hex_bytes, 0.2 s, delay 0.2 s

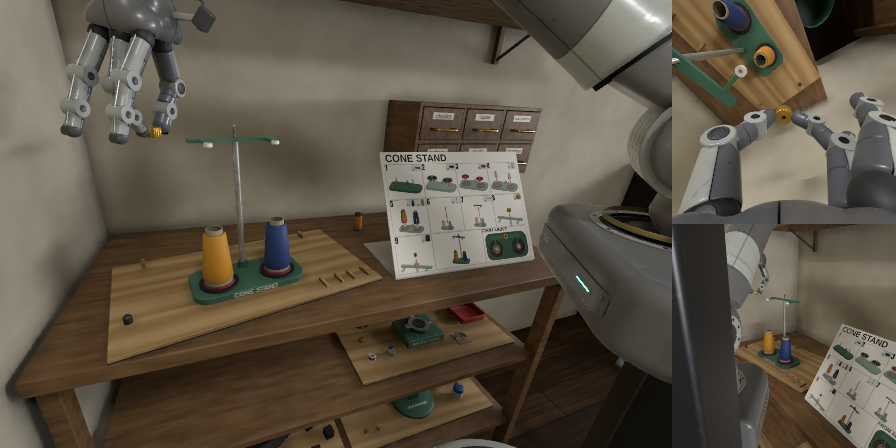R -274 51 499, -6 100 0, -17 -1 -99, 20, tips 0 -23 176, 30 94 176, 0 20 178, -30 98 175. Base. Camera 1170, 2 38 93, 100 -5 0

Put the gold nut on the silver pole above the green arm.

90B5E578D8017FA852F7E800800800800800800800800800800800800800800800
